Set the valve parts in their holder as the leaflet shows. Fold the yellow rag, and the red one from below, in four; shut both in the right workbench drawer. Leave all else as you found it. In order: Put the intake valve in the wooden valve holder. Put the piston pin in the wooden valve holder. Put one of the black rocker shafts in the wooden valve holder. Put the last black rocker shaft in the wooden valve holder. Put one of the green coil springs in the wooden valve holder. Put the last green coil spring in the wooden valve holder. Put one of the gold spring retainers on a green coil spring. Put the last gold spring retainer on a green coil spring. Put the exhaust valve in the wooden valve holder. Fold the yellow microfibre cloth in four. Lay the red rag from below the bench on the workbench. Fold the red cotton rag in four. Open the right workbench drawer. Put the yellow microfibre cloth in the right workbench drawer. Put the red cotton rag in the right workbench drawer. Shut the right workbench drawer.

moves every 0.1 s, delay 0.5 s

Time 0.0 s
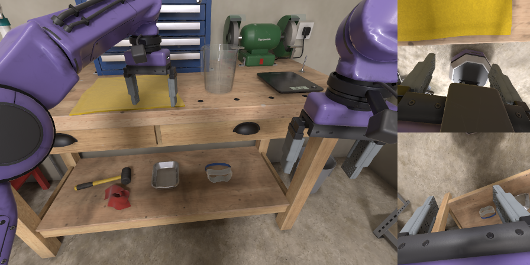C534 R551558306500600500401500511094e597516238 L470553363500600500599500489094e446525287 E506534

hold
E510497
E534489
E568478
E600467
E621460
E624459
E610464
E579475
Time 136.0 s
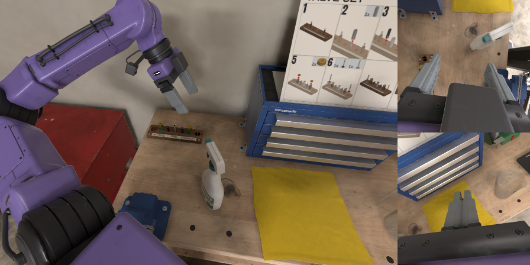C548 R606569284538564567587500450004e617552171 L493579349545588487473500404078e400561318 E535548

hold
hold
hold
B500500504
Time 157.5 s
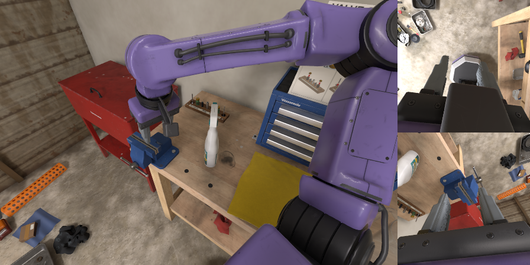C545 R472584334484597520421500438049e565522317 L401585278484597520579500562051e393528185 E462545

L500500502 B500500440
B500500434
B500500428
L501500500500501500500 B500500424
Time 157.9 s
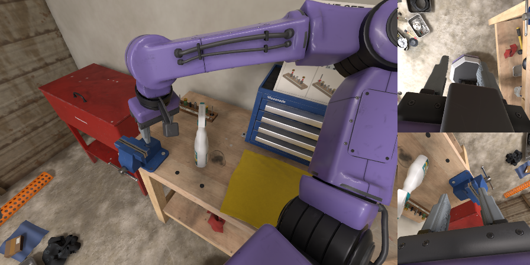C545 R472584334484597520421500438049e566522317 L401584278484597520579500562051e392528187 E462545

R502500500 L501500500 B500500420
R501500500 B500500417
B500500415
B500500414
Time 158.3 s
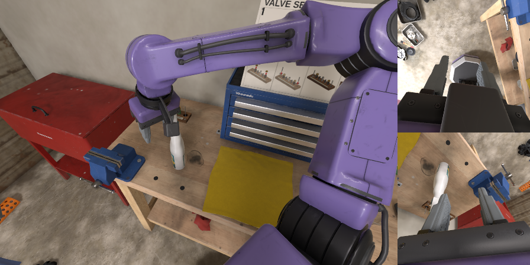C545 R472584334484597520421500438049e567522316 L402585278484597520579500562051e393528188 E462545

L501499500 B500500413
B500500412
B500500414
B500500416
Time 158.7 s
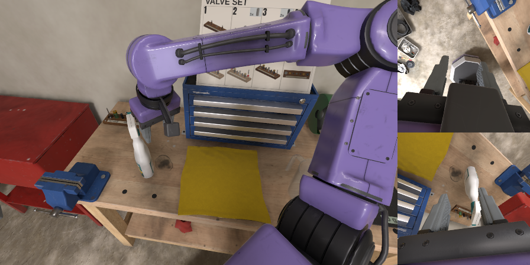C545 R473584334484597520421500438049e565522318 L402585278485597520579500561051e393528185 E462545

B500500419
B500500422
L500500499 B500500426
B500500431
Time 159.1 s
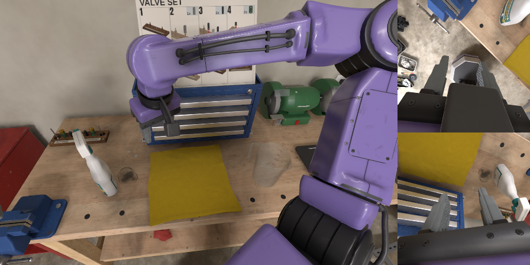C545 R473584334484597520421500438049e568522316 L402584278485597520579500561051e392528188 E462545

B500500437
B500500444
B500500451
R499500499 L499500499 B500500458
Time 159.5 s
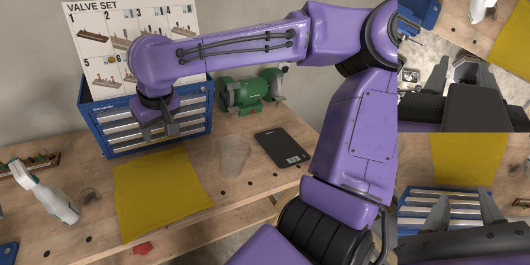C545 R473584334484597520421500438049e565522317 L402584278484597520579500561051e393528185 E462545

B500500465
B500500473
L499500499 B500500482
R499499499 B500500490
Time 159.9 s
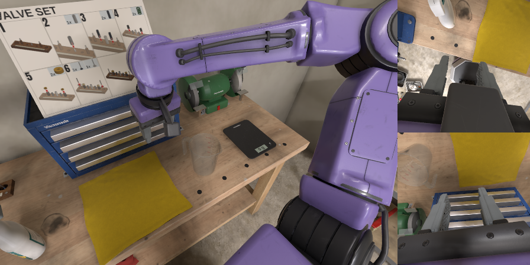C545 R472584334484597520421500438049e566522316 L402584278484597520579500561051e392528187 E462545

L499500498500499500500
hold
R499500500
hold
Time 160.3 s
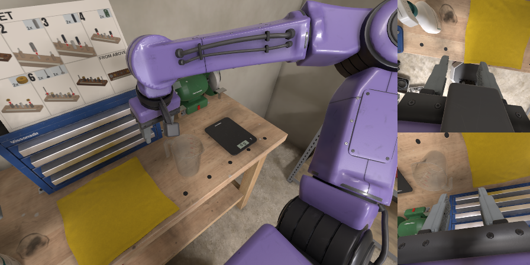C545 R472584334484597520421500438049e565522317 L401584278484597520579500561051e393528185 E462545

hold
hold
hold
E502501
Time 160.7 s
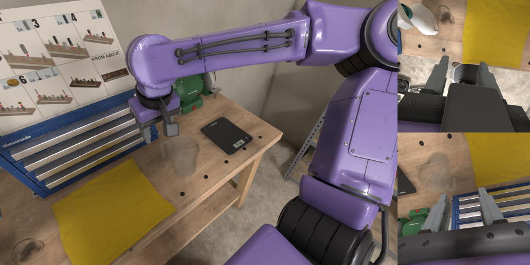C545 R472584334484597520421500438049e564522318 L401584278484597520579500562051e393528185 E462545

E518504
E548509
E583515
E609520
E617522
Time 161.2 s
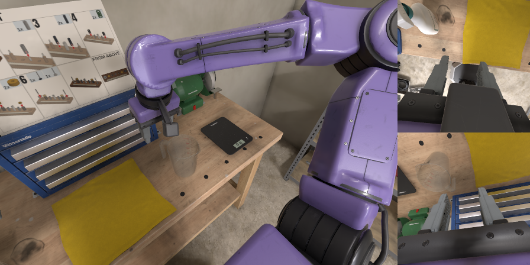C545 R472584334484597520421500439049e564522317 L401584278484597520579500562051e393528185 E462545

E605519
E575514
hold
hold
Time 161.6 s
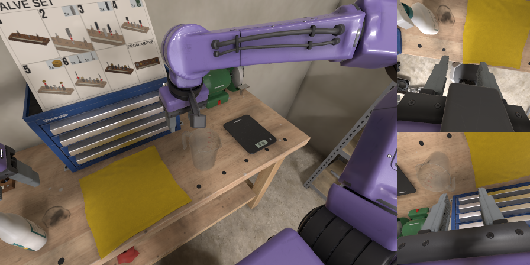C548 R501583338490597524408500462049e586521298 L418583303490597524592500539051e385527215 E478548

hold
hold
hold
hold
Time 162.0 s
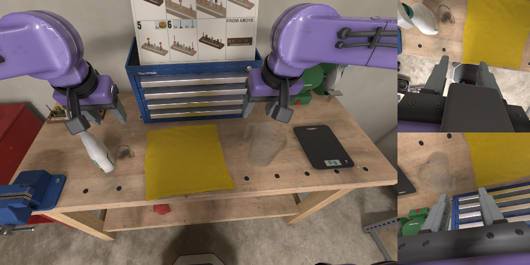C552 R540582331500597526400500498049e605520263 L450582329499597526600500503051e388525259 E499552

R500501501 L500501501
R497507506501500500500e501505508 L501507505501499500500
R494514513503500500500e500509517 L503514512503498500500
R490525524505501500500e495510525 L504525521505496501500
R487534533507501500500e489509529 L506534530507494501500
R485540538508501500500e483508532 L506540534508493501500
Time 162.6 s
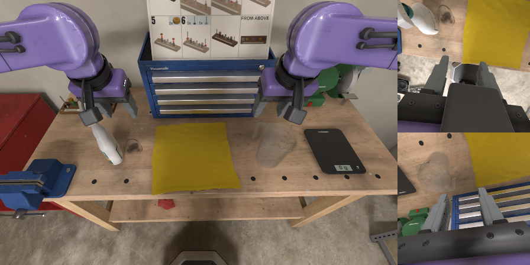C552 R542582330500597526400500500049e605520261 L452582330500597526600500501051e389525261 E500552

R484542539508501500500e477504531 L507542536508493501500
R483542539509501500500 L507542536508493501500
R483542539509501500500 L507542535509493501500
R483542539509501500500 L507542535509493501500e524508531
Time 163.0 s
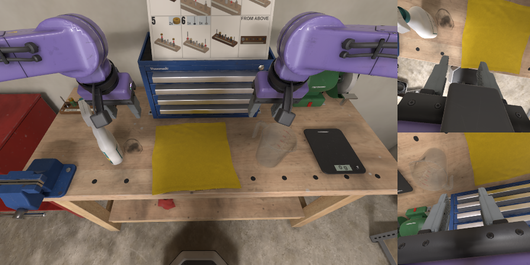C552 R540587335500596529400500500049e605522266 L453587334499596529600500503051e390525264 E500552

R484542539509501500500 L507542535509493501500e525510531
R484542539509501500500 L507542536509493501500e527513532
R484542540509501500500 L507542536509493501500e529514532
R484542539509501500500 L507542535509493501500e530517531
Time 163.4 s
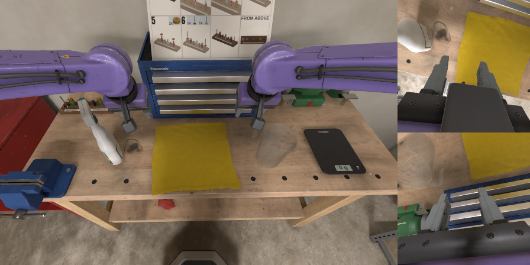C552 R534602349502592538400501502049e595524278 L456603347494593537599501513051e398526275 E500552

R484541539509501500500 L507541534509493501500e530520530
R485538535509500501500 L506538531508494501500
R487533531508500501500 L505532528508495501500
R490525524506500500500 L504525522506496501500
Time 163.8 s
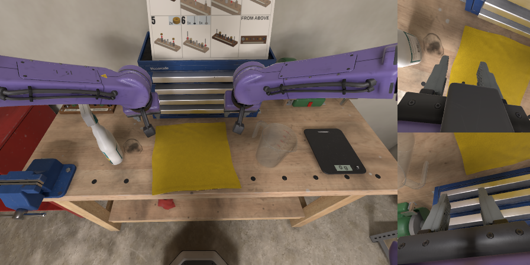C552 R530614361502589545400501503049e588527286 L458615357489589544598502520051e404529283 E500552

R492518517504500500500 L503517515505497501500
R495510509503500500500 L502510508
hold
L500501501
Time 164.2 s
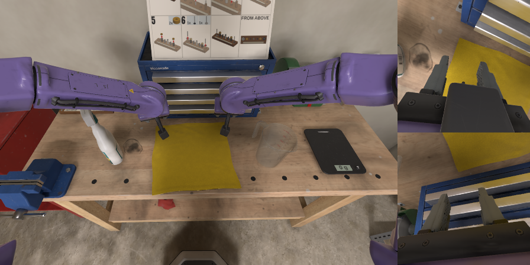C552 R524629374503584554400500505049e575537298 L460629369484584552596501529051e416536295 E500552

hold
hold
hold
R501504503e502506503 L500504503
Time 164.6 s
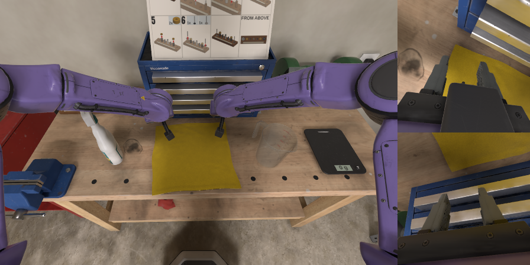C552 R522634378503582557400500505049e571540300 L461634373482582554595500531051e420539298 E500552

R501509506 L499509505
R501517510 L498517509
R500523512 L497523512e503519509
R500526514 L497527514
R499527515 L497528515
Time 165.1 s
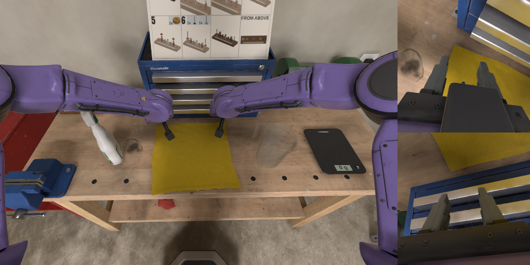C552 R522634379503582557400500505049e571541301 L461634374482582555595500531051e420539298 E500552

R500527515 L497527515500500499500
R500527514 L497527514
R500527514 L498527513
R500527513 L498527513
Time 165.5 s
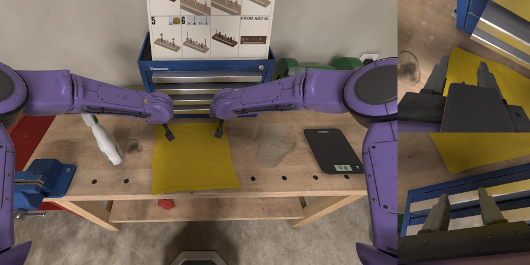C552 R522640383503582557400500505049e569547303 L460640377482582555595500531051e422544301 E500552

R500525511e492525506 L498525511
R500522509e495522504 L497522509
R500517506e497518503 L498517506
R500512504 L499512504
